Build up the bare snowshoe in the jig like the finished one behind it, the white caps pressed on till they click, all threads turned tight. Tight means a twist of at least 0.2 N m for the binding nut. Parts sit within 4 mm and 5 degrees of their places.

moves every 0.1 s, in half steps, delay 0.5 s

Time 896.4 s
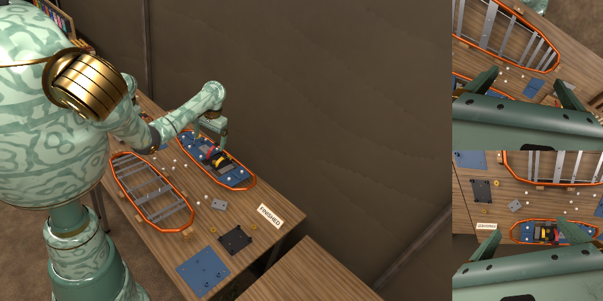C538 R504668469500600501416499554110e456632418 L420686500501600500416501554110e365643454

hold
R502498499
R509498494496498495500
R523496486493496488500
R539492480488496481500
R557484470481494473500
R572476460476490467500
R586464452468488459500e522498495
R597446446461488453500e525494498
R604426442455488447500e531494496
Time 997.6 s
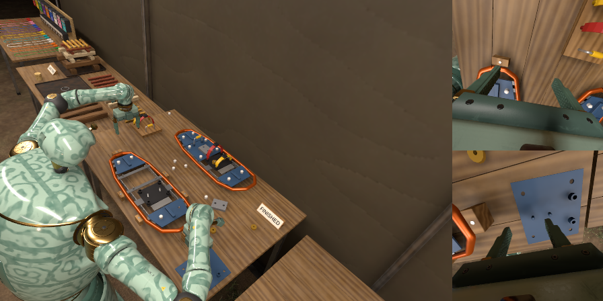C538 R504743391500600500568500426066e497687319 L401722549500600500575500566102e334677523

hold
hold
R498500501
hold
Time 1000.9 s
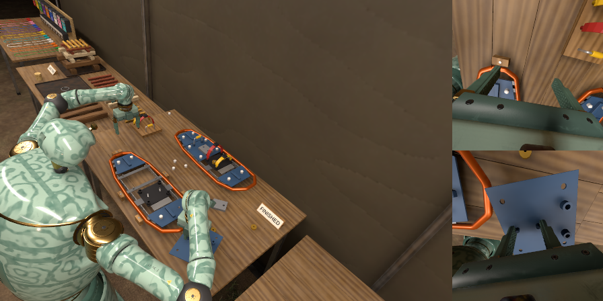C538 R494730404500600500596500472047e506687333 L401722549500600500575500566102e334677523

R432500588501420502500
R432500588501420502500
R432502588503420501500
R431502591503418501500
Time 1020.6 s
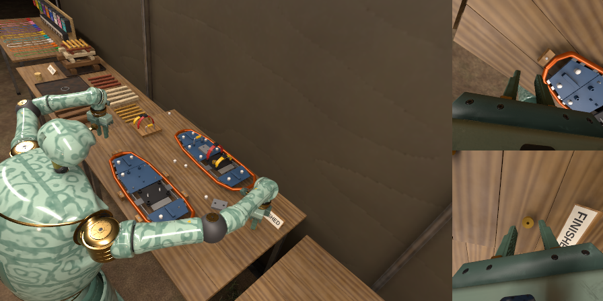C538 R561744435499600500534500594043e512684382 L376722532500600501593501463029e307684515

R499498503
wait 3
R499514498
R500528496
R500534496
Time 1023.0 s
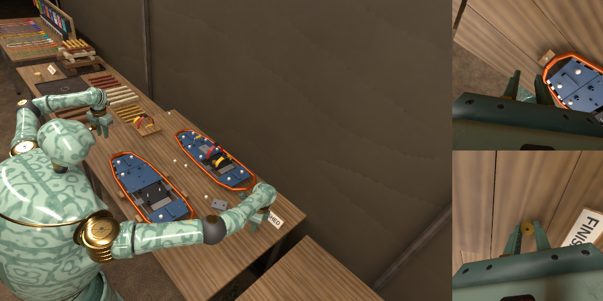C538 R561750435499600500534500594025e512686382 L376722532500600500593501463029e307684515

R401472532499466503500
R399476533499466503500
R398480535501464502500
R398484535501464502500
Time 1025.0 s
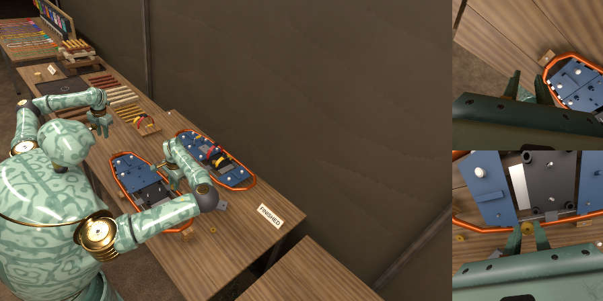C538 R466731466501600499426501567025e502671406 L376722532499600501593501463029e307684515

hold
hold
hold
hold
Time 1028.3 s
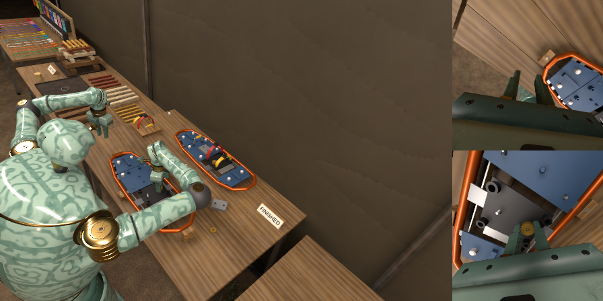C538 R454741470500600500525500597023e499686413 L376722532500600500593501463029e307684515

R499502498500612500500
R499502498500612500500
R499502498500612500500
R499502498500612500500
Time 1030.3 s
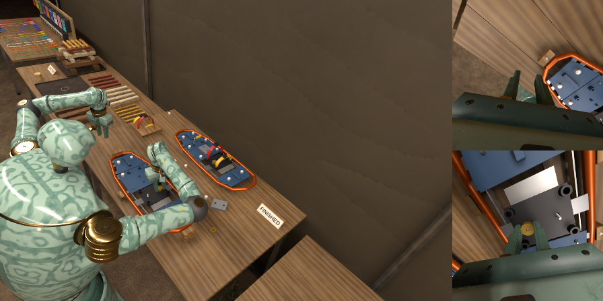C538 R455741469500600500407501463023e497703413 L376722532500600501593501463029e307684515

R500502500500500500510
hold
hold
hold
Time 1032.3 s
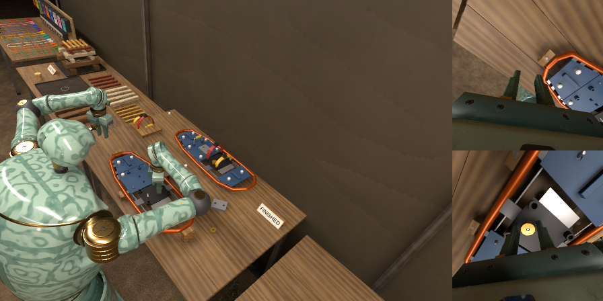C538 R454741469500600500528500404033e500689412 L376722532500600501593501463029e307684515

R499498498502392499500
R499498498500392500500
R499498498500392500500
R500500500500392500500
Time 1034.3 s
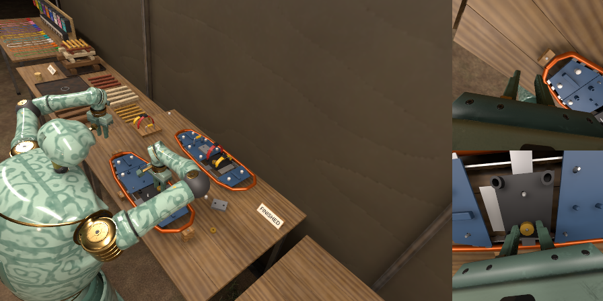C538 R455742469500600500412500547033e496668413 L376722532500600501593501463029e307684515

R500498500
R502498499502500499467
R501498497
R501498497500524500500
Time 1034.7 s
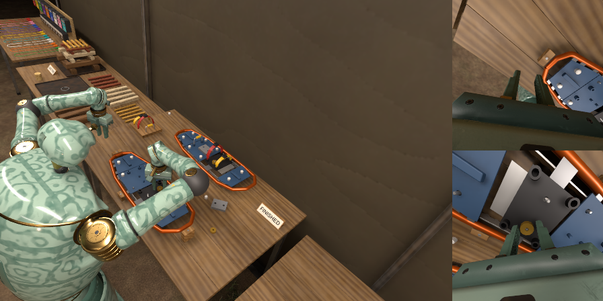C538 R454742469500600500400500500033e496667413 L376722532500600501593501463029e307684515

R501498497500568500500e506512498
R501498497500600500500
R501498497498608501500
R499498498498610501500
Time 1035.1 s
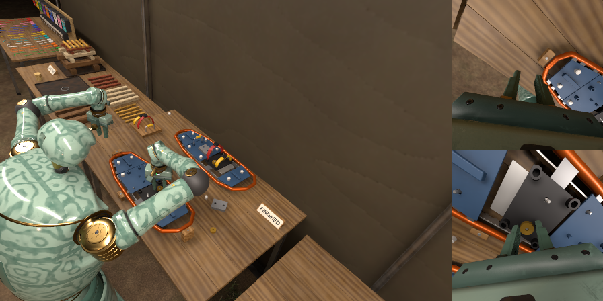C538 R455741470500600500400500500023e496667413 L376722532500600500593501463029e307684515

R499498498500610500500
R499498498500610500500
R499498498500610500500
R499498498500608500500
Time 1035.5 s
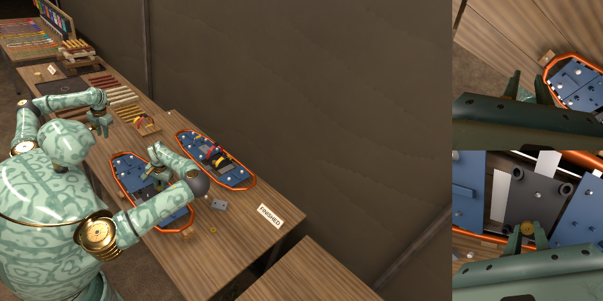C538 R455741469500600500413500549023e497670413 L376722532500600500593501463029e307684515

R499498498500610500500
R499498498500610500500
R499498498500610500500
R500498500500610500500e506526498
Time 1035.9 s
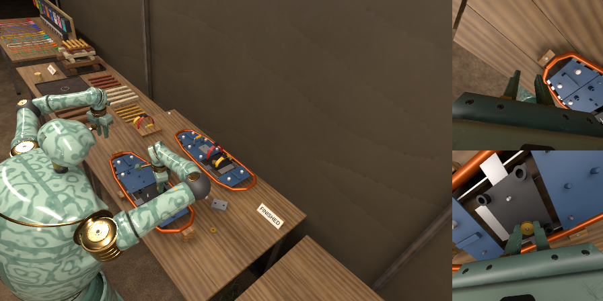C538 R455741469500600500475500597023e498672412 L376722532500600501593501463029e307684515

R500498500500608500500
R500498500501610502500
R497498499501610502500
R499498498500610500500
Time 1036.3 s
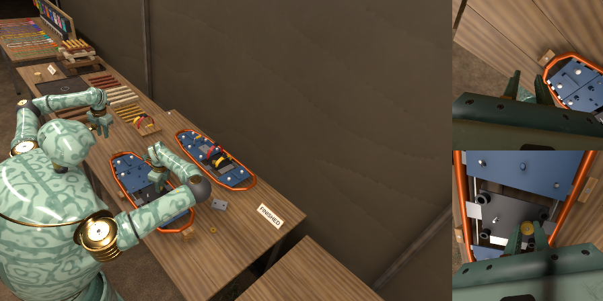C538 R455741469500600500552500585023e499676412 L376722532500600501593501463029e307684515

R499498498500610500500
R499498498500610500500
R499498498500610500500
R499498498500610500500
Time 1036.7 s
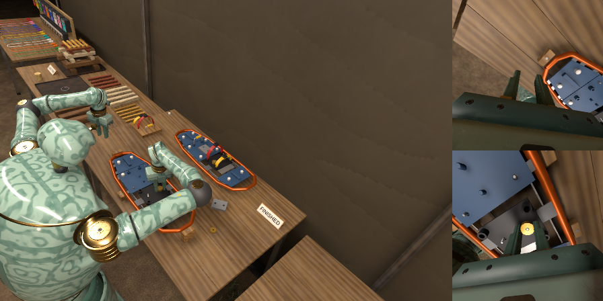C538 R455741469500600500598500522023e500681412 L376722532500600500593501463029e307684515

R499498498500610500500
R499498498500610500500
R499498498500610500500
R499498498500610500500
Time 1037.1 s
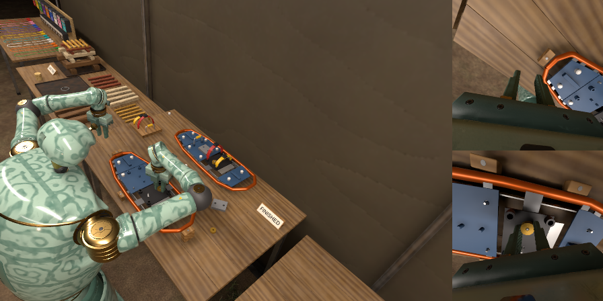C538 R455741469500600500583500445023e500686412 L376722532500600500593501463029e307684515

R499498498500610500500e496536502
R499498498500608500500
R497498499500610500500
R497500499500610500500
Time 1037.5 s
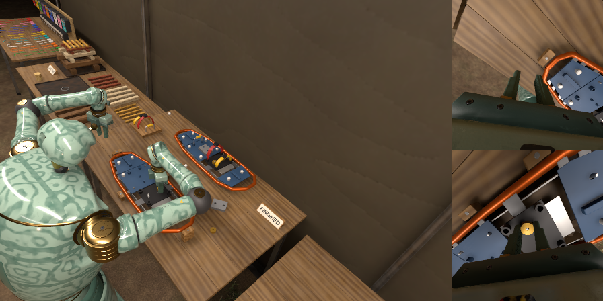C538 R455741469500600500518500402023e500691412 L376722532500600500593501463029e307684515

R499500498500610500500
R499500498500584500500
R497500499500542500500
hold
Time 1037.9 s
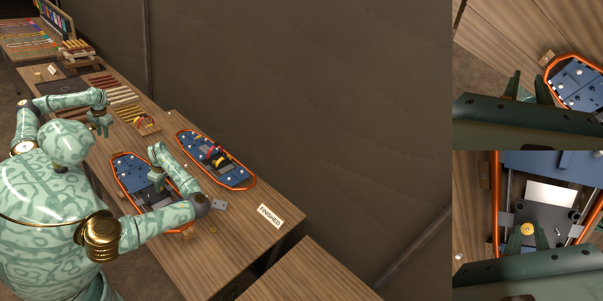C538 R455741469501600500442500419023e499698412 L376722532500600500593501463029e307684515

hold
hold
R497500499500500500510
hold
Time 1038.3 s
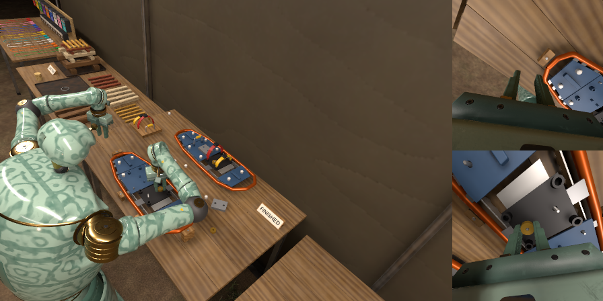C538 R455741469501600500404501473023e498702413 L376722532500600500593501463029e307684515

hold
R499498498
R499498498501474502500
R499498498501432502500
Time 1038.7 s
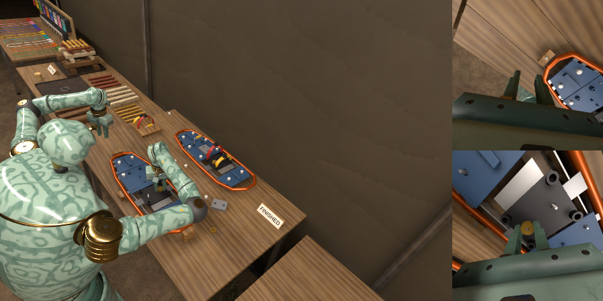C538 R455741469501600500403501475026e497702413 L376722532500600501593501463029e307684515

R500498500500402500500
R500498500502392499500
R500498500502392499500
R501500497500390500500
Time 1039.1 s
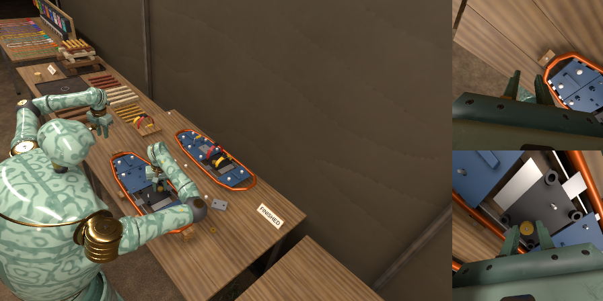C538 R455741469500600500404500473033e498702413 L376722532500600500593501463029e307684515

R499498498500390500500
R500498500500390500500
R500498500500390500500
R500498500500392500500
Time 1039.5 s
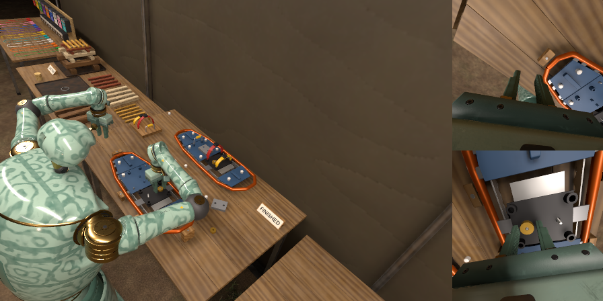C538 R455741469500600500444500417033e499696412 L376722532500600501593501463029e307684515

R499498498500392500500e500480500
R499498498500390500500
R499498498500390500500
R498498501501390502500
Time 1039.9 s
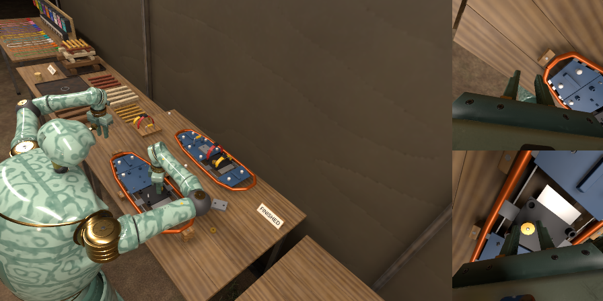C538 R455742469500600500521500402033e500689412 L376722532500600501593501463029e307684515

R498498501501390502500
R500498500500390500500
R499498498502390499500
R499500498500390500500
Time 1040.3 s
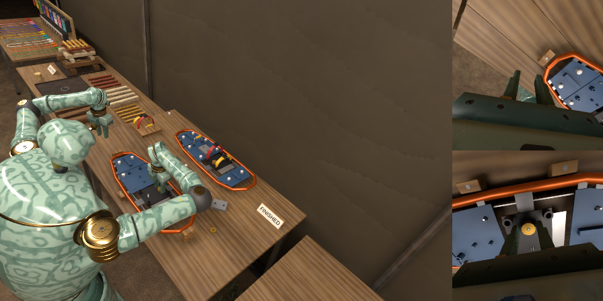C538 R455741469500600500585500447033e500684412 L376722532500600501593501463029e307684515

R499498498500390500500
R500498500500390500500
R500498500500390500500
R500498500500392500500
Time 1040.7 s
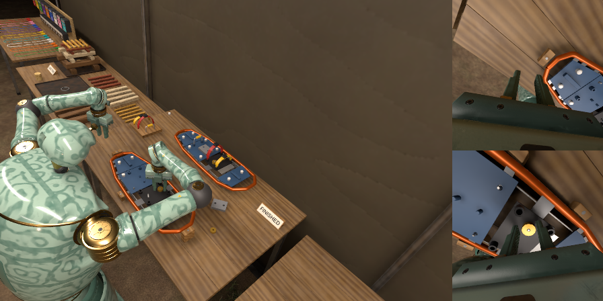C538 R455741469500600500597500524033e499679412 L376722532500600501593501463029e307684515

R499500498500392500500
R499498498500390500500
R499498498500390500500
R500498500500390500500
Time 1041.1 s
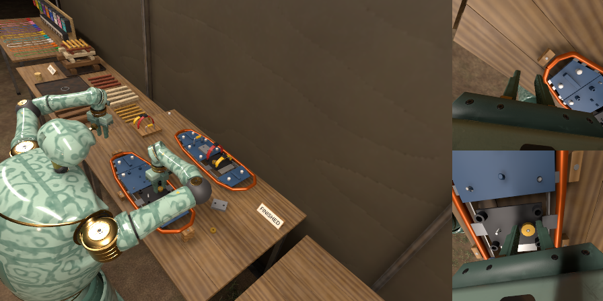C538 R455741469500600500550500587033e498674412 L376722532500600501593501463029e307684515

R500500500500390500500
R500500500500390500500
R499498498500390500500
R499498498500390500500
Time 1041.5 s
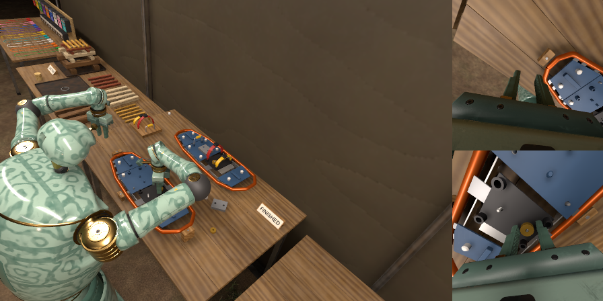C538 R455741469500600500472501596033e497671412 L376722532500600501593501463029e307684515

R499498498500414500500
R500498500500458500500
hold
hold
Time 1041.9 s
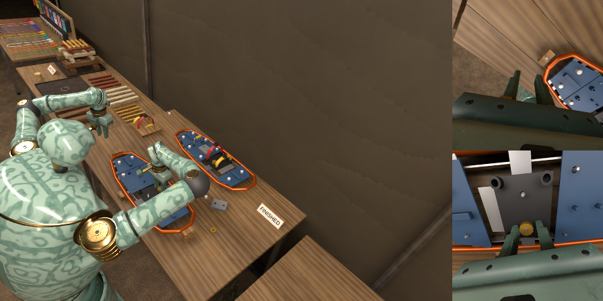C538 R455742469500600500412500547033e496668413 L376722532500600501593501463029e307684515

hold
R500500496500500500467
R502500495500508500500
R500500496500544500500
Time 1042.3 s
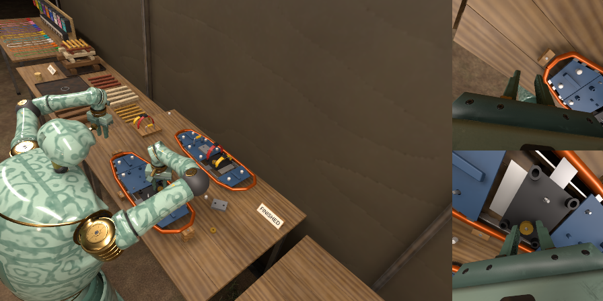C538 R455741469500600500400500499033e496667413 L376722532500600501593501463029e307684515

R500500496500586500500
R500500496500606500500e507518497
R500500496500610500500
R498500496500612500500
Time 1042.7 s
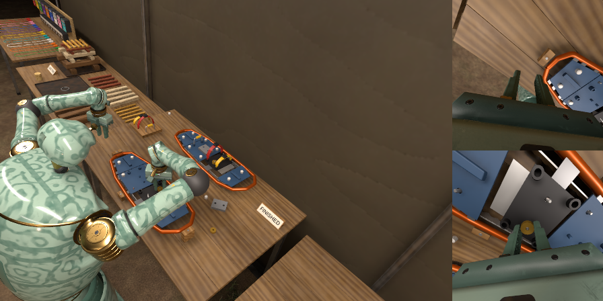C538 R455741469500600500400500501025e496667412 L376722532500600500593501463029e307684515

R498500496500612500500
R498500496501610502500
R498500496501610502500
R499500498501612502500
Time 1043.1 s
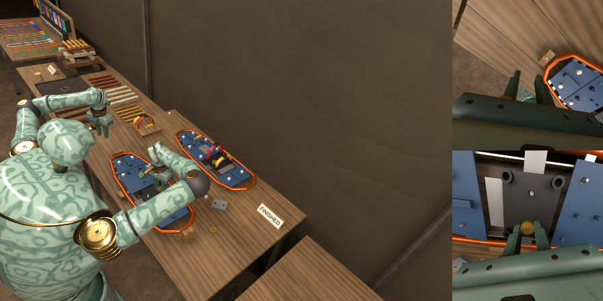C538 R455741469501600500423500564025e497669412 L376722532500600500593501463029e307683515

R497500499501612502500
R497500499500612500500
R497500499500608500500
R498500501500610500500
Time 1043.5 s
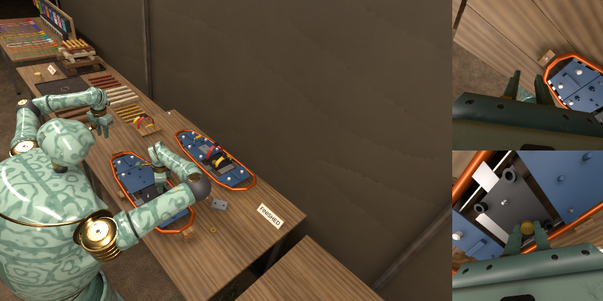C538 R455741469500600500493500600025e498672412 L376722532500600500593501463029e307683515

R498500501501610502500
R500500500501610502500
R500500500500608500500
R500500500500610500500
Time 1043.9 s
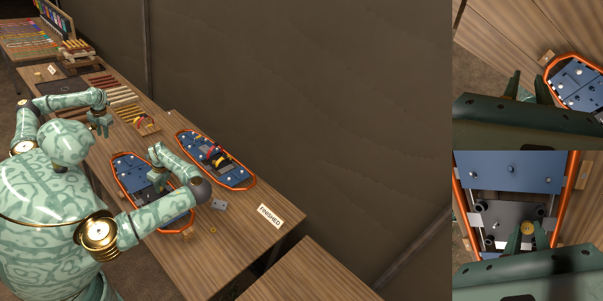C538 R455741468500600500568500574025e499676411 L376722532500600501593501463029e307683515

R500500500500610500500e504532498
R500500500500610500500
R500500500500610500500
R502500499500610500500
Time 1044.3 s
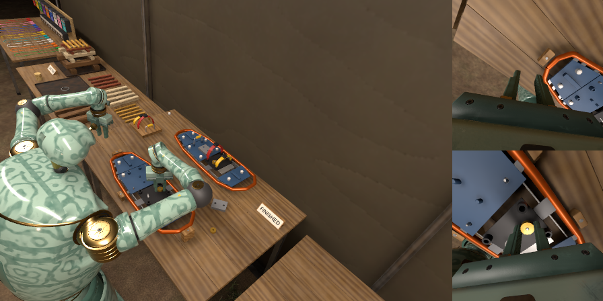C538 R455741468500600500600500503025e500680411 L376722532500600501593501463029e307683515

R502500499500610500500
R502500499500610500500
R501500497500610500500
R501500497500610500500
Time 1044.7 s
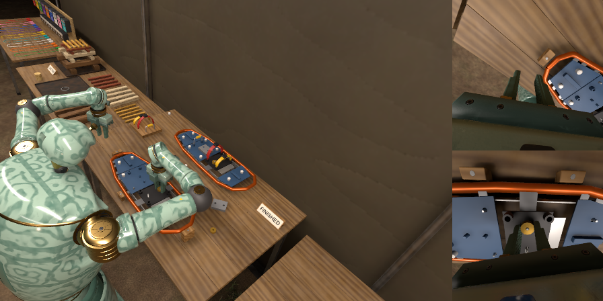C538 R455741469500600500571500430025e500686411 L376722532500600501593501463029e307683515

R503500497500610500500
R502500495500610500500
R500500496499610498500
R498500496497610499500
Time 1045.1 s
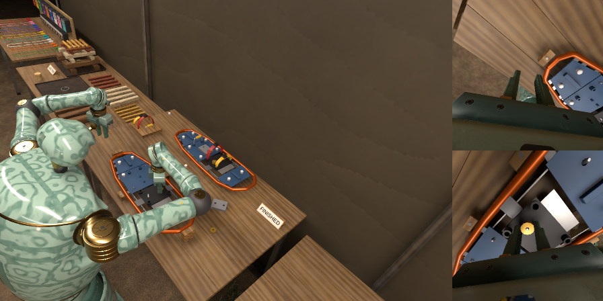C538 R455741469500600500499500400025e500692412 L376722532500600500593501463029e307683515

R498502496498602501500
R498500496500564500500
R498500496500524500500
hold
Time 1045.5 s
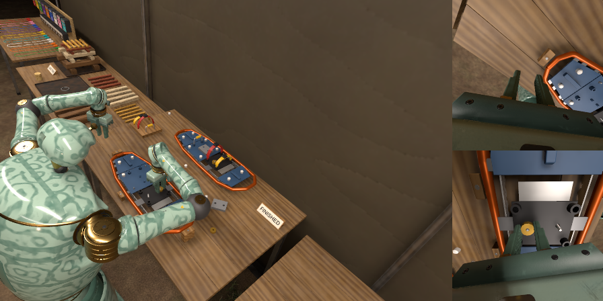C538 R455741469500600501427501431024e499698412 L376722532500600500593501463029e307683515

hold
R498500496500498500510
hold
hold
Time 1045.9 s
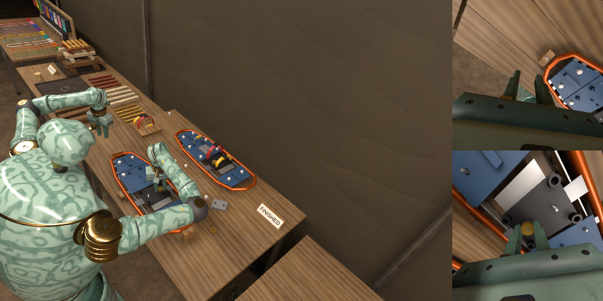C538 R455741469501600500403501474023e498701412 L376722532500600500593501463029e307683515

R500500500
R500500500500492500500
R500500500500456500500
R499498498500414500500e506482498
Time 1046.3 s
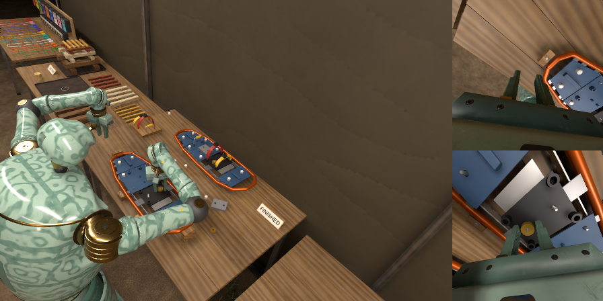C538 R455741469501600500403501474033e498701412 L376722532500600501593501463029e307684515

R499498498500394500500
R499498498500390500500
R500498500500392500500
R500498500500392500500
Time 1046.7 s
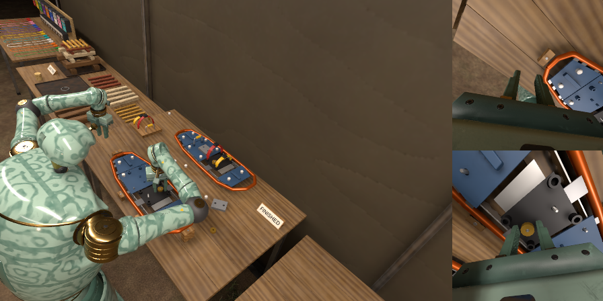C538 R455742469501600500408501461033e499700412 L376722532500600501593501463029e307684515

R500498500500390500500
R500498500500390500500
R499498498500390500500
R499498498500390500500
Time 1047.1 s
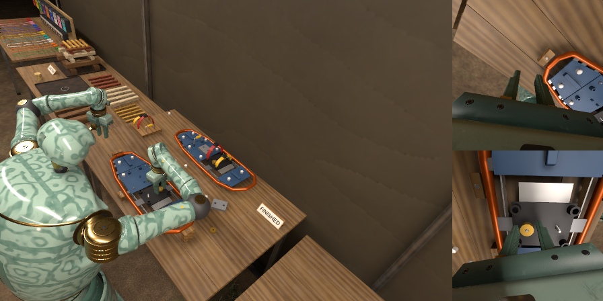C538 R455742469500600500462500408033e500695411 L376722532500600501593501463029e307684515

R499498498500390500500
R500498500500390500500
R498498501500390500500
R498498501500392500500
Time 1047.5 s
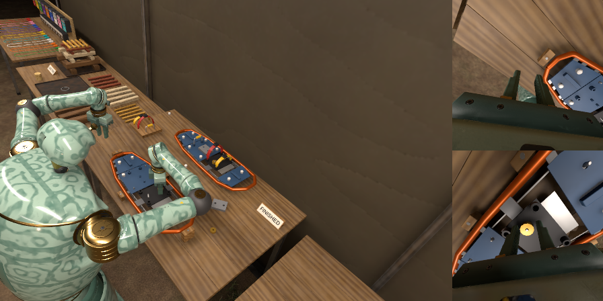C538 R455742469500600500540500409033e500688411 L376722532500600501593501463029e307684515

R499500498500392500500
R499498498500392500500e498486501
R499498498501390502500
R500498500500390500500
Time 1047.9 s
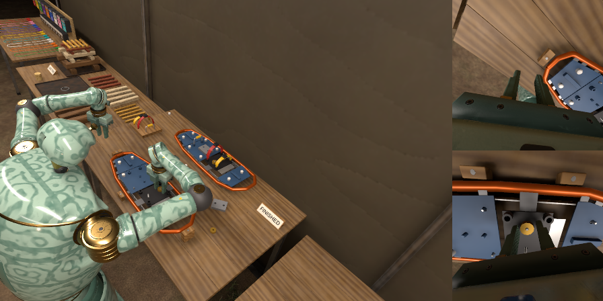C538 R455742469500600500594500466033e500682411 L376722532500600501593501463029e307684515

R500500500500390500500
R500498500500390500500
R499498498500392500500
R499498498500392500500
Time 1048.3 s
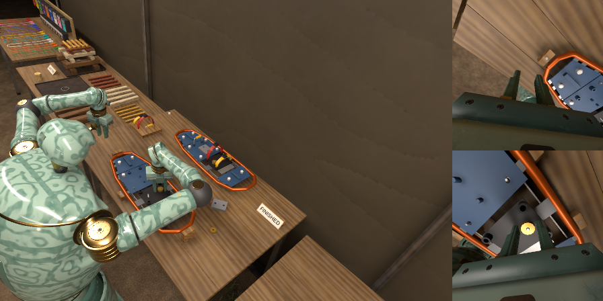C538 R455742469500600500590500543033e500679411 L376722532500600501593501463029e307684515

R499500498500390500500
R500498500500390500500
R500498500500390500500
R500498500500390500500
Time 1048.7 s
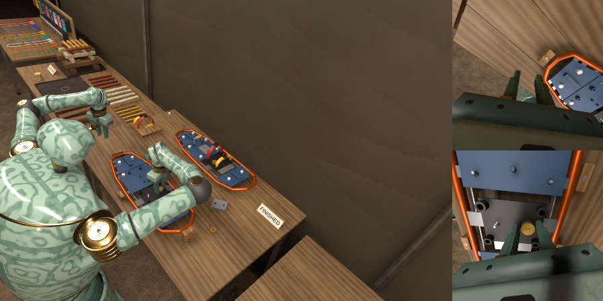C538 R455742469500600500531500595033e499674412 L376722532500600501593501463029e307684515

R499500498500390500500
R499500498500390500500
R497498499500390500500
R500498500500398500500
